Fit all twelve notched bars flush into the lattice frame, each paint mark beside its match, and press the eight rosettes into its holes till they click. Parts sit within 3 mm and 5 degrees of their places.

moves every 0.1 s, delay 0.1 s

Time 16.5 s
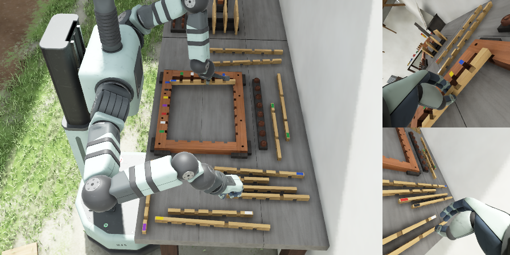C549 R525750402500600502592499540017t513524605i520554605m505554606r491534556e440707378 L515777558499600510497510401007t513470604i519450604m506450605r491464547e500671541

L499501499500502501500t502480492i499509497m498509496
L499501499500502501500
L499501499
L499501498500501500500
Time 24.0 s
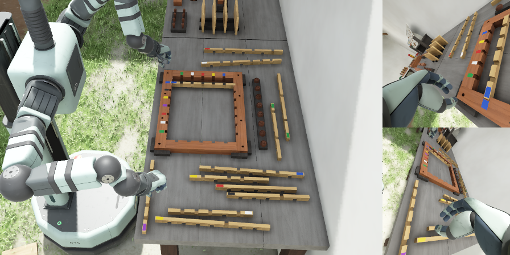C549 R469754407499600501561500579017t513524605i520554605m505554606r491534556e392699382 L471763571503600506447507416017t512475604i520446605m506446605r492466555e435655559

R497508508501465500500 L517488530499537501500e471498582
R497507507500467500500 L511489528499535501500e461505586
R496507507500468500500 L504490528500534501500e454509573
R496508507500467499500 L499489529500535502500e451507552
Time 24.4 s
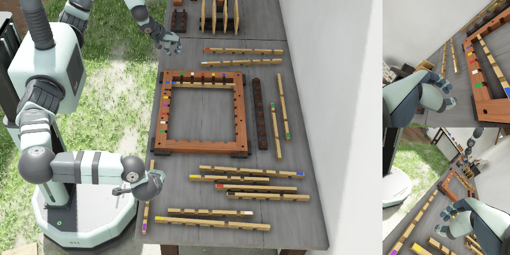C549 R468757410498600501514499599017t513524605i520554605m505554606r491534556e406688388 L478758583503600502411504454017t512475604i520446605m506446605r492466555e422653592

R497508506500467499500e539476532 L496489527500535502500e454507538
R497508505500469500500e536475535 L495490525500533501500e471498514
R497507505500470500500e532479535 L495491524500531501500e489491495
R497509505500468500500e531483538 L495490523501529501500e499491490
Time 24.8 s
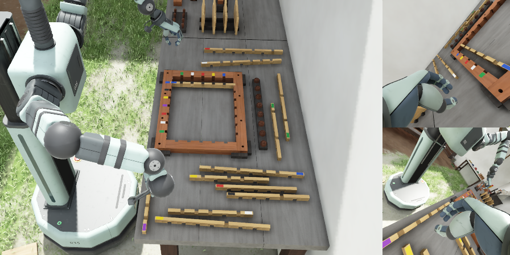C549 R467761412498600500462499593017t513524605i520554605m505554606r491534556e424677404 L477753596502600500400502506017t512475604i520446605m506446605r492466555e403654606

R496510505500465500500e531484543 L495490521501528501500e504497494
R496509506500463500500 L495492518501522501500e508499495
R495509507500463500500 L496495514500516501500e510500495
R496510506500463500500 L497497507500509501500e509501497
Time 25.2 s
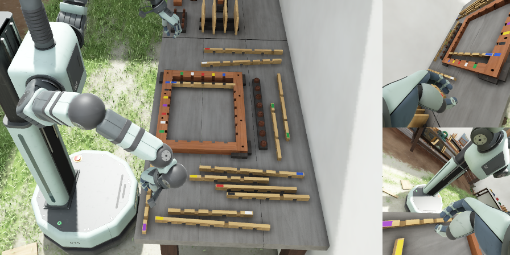C549 R466765414498600499426499567017t513524605i520554605m505554606r491534556e433672418 L476750603500600500408500539017t512475604i520446605m506446605r492466555e404653604

R496510505500463499500 Le505501498
R497511505500467499500
R497512505500472500500
R498515503501481500500
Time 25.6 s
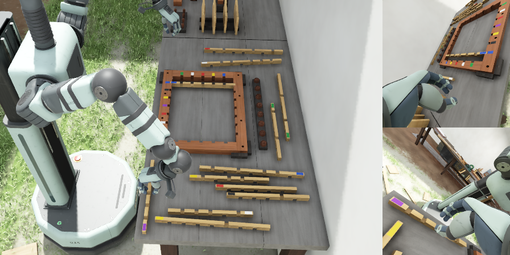C549 R464769417499600498402499521017t513524605i520554605m505554606r491534556e444673441 L475750605499600500411499546017t512475604i520446605m506446605r492466555e406653603

R498517502501490500500
R499513500
hold
hold
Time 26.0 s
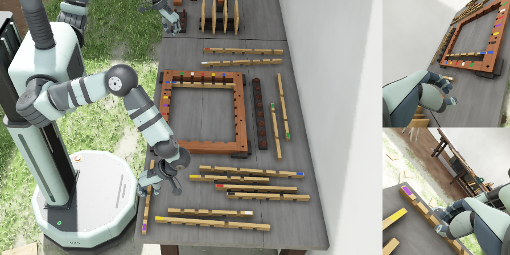C549 R464775418499600498400499503017t513524605i520554605m505554606r491534556e448679451 L475750605499600500411499546017t512475604i520446605m506446605r492466555e406653603

hold
hold
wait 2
R499500499 L499499499
R499500498 L499499498
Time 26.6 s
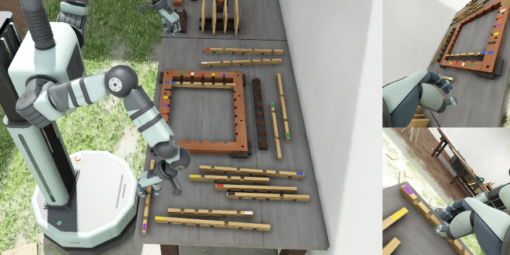C549 R464775418499600498400499503017t513524605i520554605m505554606r491534556e448679451 L475750605500600500411499546017t512475604i520446605m506446605r492466555e406653603

hold
R499500498
L499499499
hold
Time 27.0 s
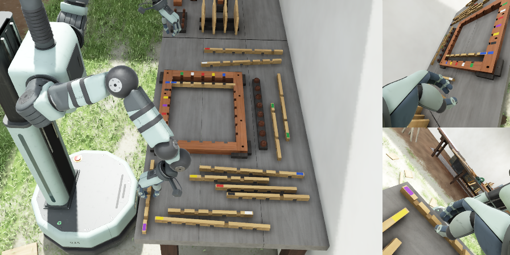C549 R464775417499600498400499503017t513524605i520554605m505554606r491534556e448680450 L475750605500600500411499546017t512475604i520446605m506446605r492466555e406652603

R498502500
R495507500501499499500
R493512500502499499500
R493515499e506515501
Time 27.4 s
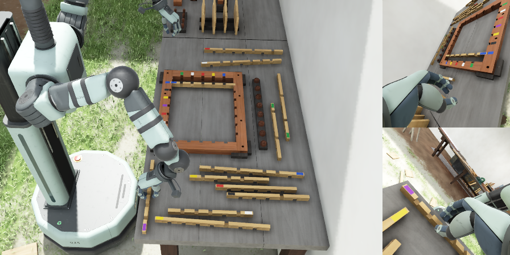C549 R463777417500600499400500502017t513524605i520554605m505554606r491534556e449681451 L475750605500600500411499546017t512475604i520446605m506446605r492466555e406652603

R495516499501500500500e507518501
R497513499e506516500
R499509499
R499504500
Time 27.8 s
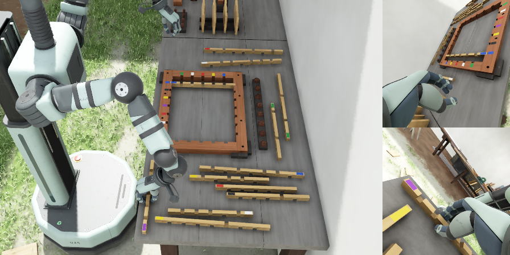C549 R462783417499600500400499502017t513524605i520554605m505554606r491534556e451687452 L475750605500600500411499546017t512475604i520446605m506446605r492466555e406652603

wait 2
Rt500502500m500499500
Rt500505500i500497500m500495500
Rt500506500i500496500m500494500
hold
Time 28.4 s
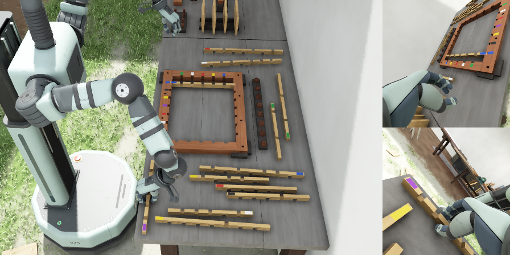C549 R462784418500600500400500502013t513527605i520553605m505552606r491534556e452687452 L475750605500600500411499546017t512475604i520446605m506446605r492466555e406652603

Rt500502499i501500500m500498499
Rt501514495i499495498m500494496r500500498
Rt503523490i498491496m499489494
R499494499t503524489i498490496m499488494r500500497
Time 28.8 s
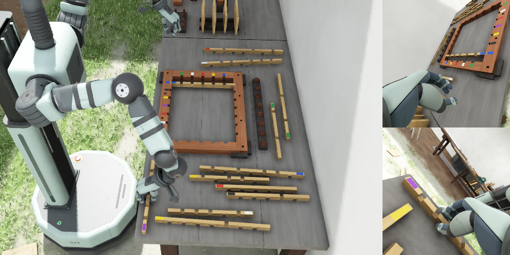C549 R462784418500600500400500502009t513529604i520551605m505550605r491534556e452687452 L475750605500600500411499546017t512475604i520446605m506446605r492466555e406652603

R499485499t503525487i498488495m499487493e499497503
R499473500t503527487i499486495m500486493r500500498e497491506
R499464502r500500498e494483505
R504464515500506500500t502526487r500500498
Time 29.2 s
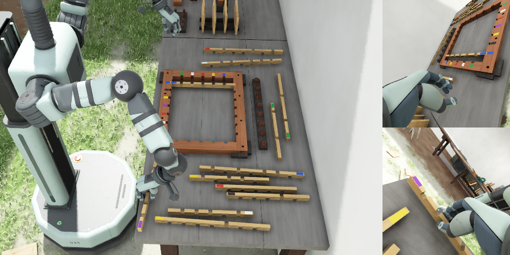C549 R462776418500600500400500502006t514531604i520550605m506549605r491534552e450683454 L475750605499600500411499546017t512475604i520446605m506446605r492466555e406652603

R512471533499514500500t502524488i497489495m497487493r500500498
R518482547499520500500t501521491i497492497m497489495r500500498
R521493553498523500500t501517493i498494498m497491496r500501498
R522498556498525501500t501516494r500501498
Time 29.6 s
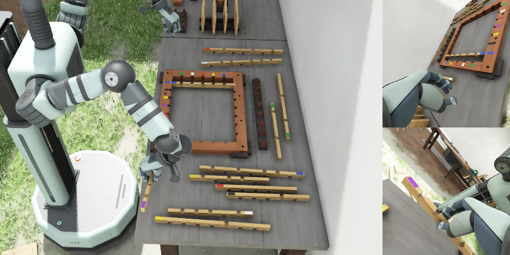C549 R466766430500600499402500519006t513531604i520550605m506550605r491534550e446675450 L475750605500600500411499546017t512475604i520446605m506446605r492466555e406652603

R522499557499525501500t501515494r500501498
R521499557499525500500
R521499557499525500500r500501499
R521499557499525501500t502517493i499492497m500490495r500501499
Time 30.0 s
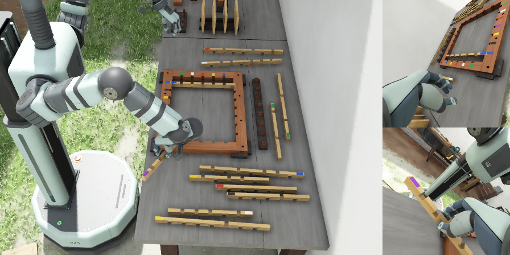C549 R476766454497600497415500552007t513531604i520551605m505550605r491535548e446675444 L475750605499600500411499546017t512475604i520446605m506446605r492466555e406652603

R522500556499524501500
R522500556499524501500t502518492i498491496
R521500556499525501500
R521499556499525501500t501519492m499489495
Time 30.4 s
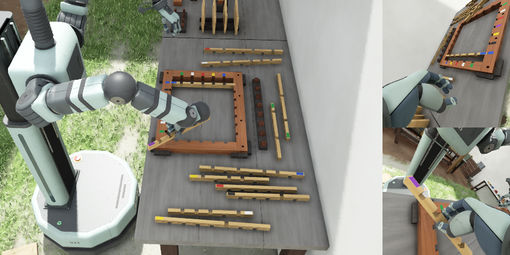C549 R486765481494600496442500582007t513531604i519550605m506550605r491536547e449682446 L475750605499600500411499546017t512475604i520446605m506446605r492466555e406652603

R521499556499524501500t502521491i499490496m499488494
R521500555500524501500t502523489i499489496m499487493
R521500554500524500500
R519500548500522500500
